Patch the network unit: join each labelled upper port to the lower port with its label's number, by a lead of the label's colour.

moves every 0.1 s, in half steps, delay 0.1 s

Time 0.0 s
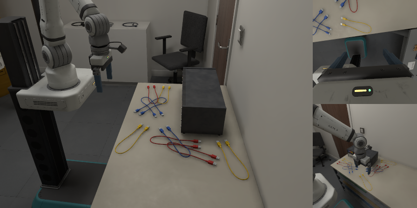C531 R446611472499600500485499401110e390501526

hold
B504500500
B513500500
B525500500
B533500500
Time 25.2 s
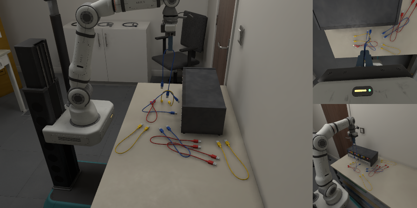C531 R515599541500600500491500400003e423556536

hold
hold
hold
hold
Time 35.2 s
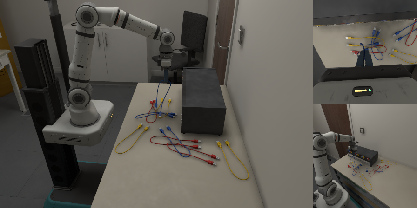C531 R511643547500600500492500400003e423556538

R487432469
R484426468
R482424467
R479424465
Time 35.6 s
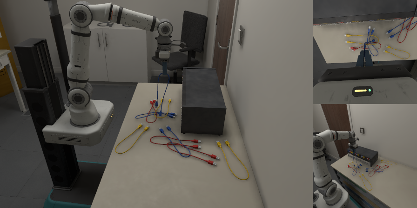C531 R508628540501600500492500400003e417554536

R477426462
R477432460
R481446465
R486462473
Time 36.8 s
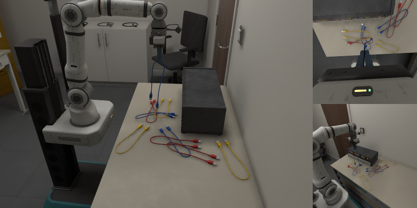C531 R502610529500600500492500400003e409553534

hold
hold
hold
hold
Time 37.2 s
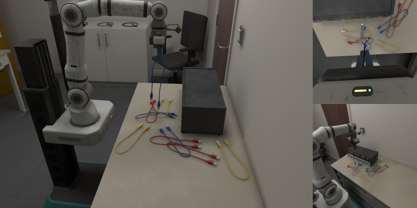C531 R502610529500600500492500400003e409553534

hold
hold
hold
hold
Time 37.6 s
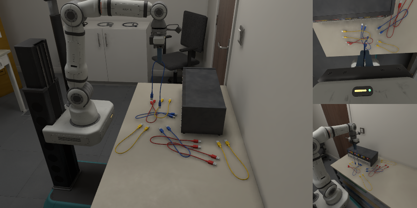C531 R502610529500600500492500400003e409553534

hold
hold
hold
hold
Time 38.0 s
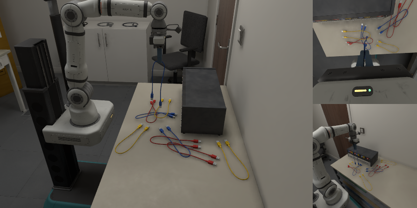C531 R502610529500600500492500400003e409553534

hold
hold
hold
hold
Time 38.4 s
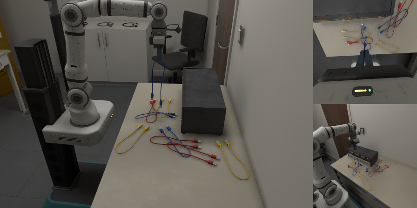C531 R502610529500600500492500400003e409553534

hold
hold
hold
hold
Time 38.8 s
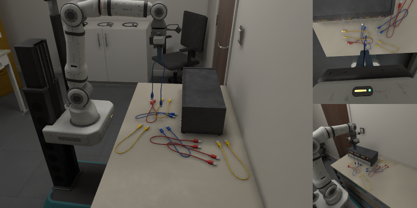C531 R502610529500600500492500400003e409553534

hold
R500500496
R502500469500494500500
R505502439500488500500
R507502414498480501500
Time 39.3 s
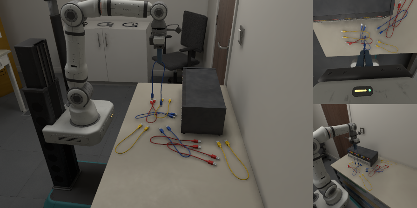C531 R502610527500600500493500400003e409553534

R510502400498474501500
R510500396498470501500
R510502396499468503500
R508500397498466501500
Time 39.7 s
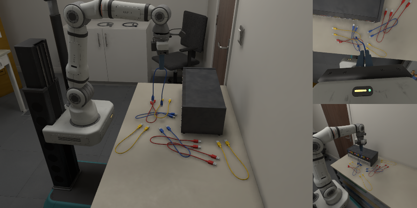C531 R504610507499600500511500401003e414554531

R510500396498466501500
R508500397498466501500
R510502396498468501500
R508502397498468501500
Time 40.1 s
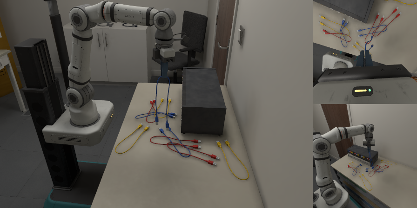C531 R505610484498600499536500407003e422556524

R508502397498468501500
R508502397500466500500
R508504395500466500500
R508504395498466501500
